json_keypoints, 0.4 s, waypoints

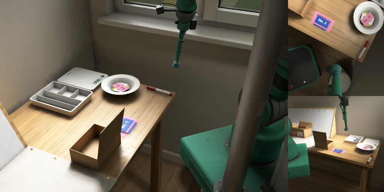R 462 81 259, 14 2 -99, 98 -14 13, 40. Camera -465 562 813, 78 -29 -56, -35 -94 0
{"arm": {"points": [445.8, 78.8, 378.2, 432.9, 85.5, 255.3, 491.8, 77.2, 263.3]}}

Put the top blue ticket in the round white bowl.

{"arm": {"points": [426.2, 185.1, 278.2, 425.5, 195.7, 155.0, 482.9, 204.6, 170.0]}}
